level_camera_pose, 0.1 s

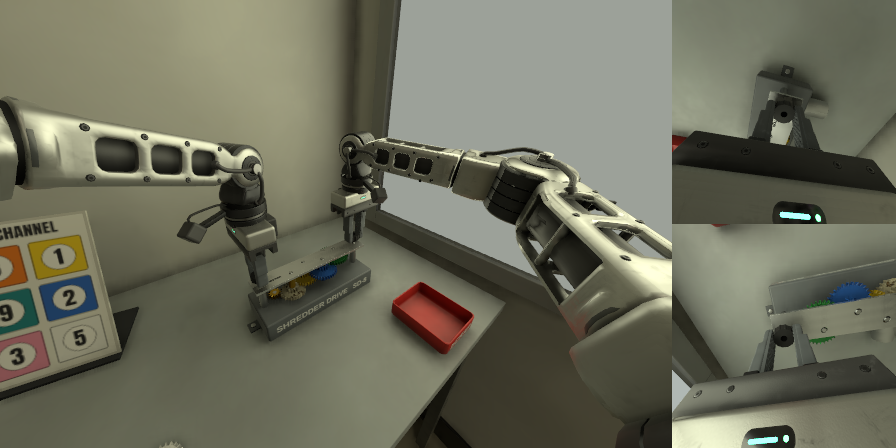R 44 286 483, 0 100 0, -76 0 -65, 25. L -149 287 334, -1 100 0, -65 0 76, 25. Base. Camera 413, 0 47 88, 100 0 0
R511571371500600500424500435025 L463572333499600500435500576025 B500500500

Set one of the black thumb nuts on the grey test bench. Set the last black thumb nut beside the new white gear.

R511571371500600500424500435000 L462572333499600499435500576000
